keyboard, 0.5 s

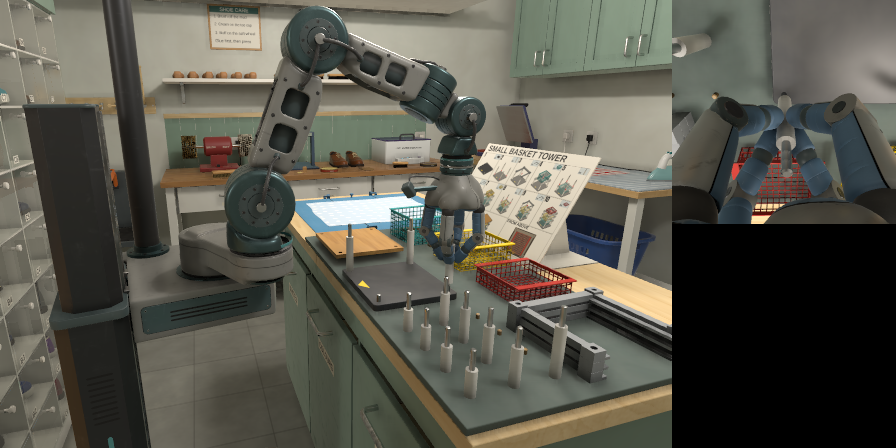R 223 284 817, 1 100 2, 47 -2 88, 10, tips 0 -14 157, 16 0 156, 0 15 158, -13 0 157. Base. Camera 391, 0 26 96, 100 1 0

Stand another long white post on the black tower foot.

> f16 x10
